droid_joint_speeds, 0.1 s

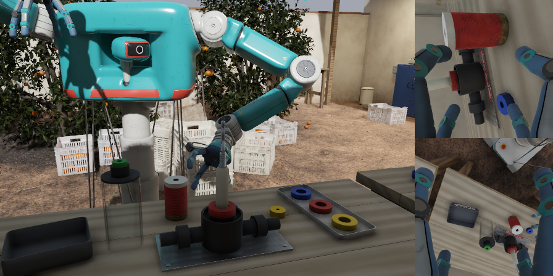R joints 100 49 -60 111 114 -102 -2, 351 -114 427, -1 0 -100, 0 100 0, 126, tips 0 -73 123, 72 0 123, 0 72 123, -72 0 123. L joints 14 68 -75 124 -51 -49 155, 360 273 69, 87 -27 -40, -48 -63 -61, 90, tips 0 52 123, 52 0 123, 0 -52 123, -51 0 123. Torso joints 492. Base. Camera 1149 318 386, -97 -5 -26, -5 100 0

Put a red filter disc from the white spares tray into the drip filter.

[-0.02, 0.01, -0.01, 0.03, -0.02, 0.02, 0.01, 0.00, 0.000, 0.000, 0.000, 0.000, 0.000, 0.000, 0.000, 0.000, 0.000, 0.000, 0.000, 0.000, -0.07, 0.58, 0.14, 0.16, 0.59, -0.14, 0.23, 0.29, 0.000, 0.000, 0.000, 0.000, 0.000, 0.000, 0.000, 0.000, 0.000, 0.000, 0.000, 0.000, 0.012, 0.000, 0.000, 0.00]
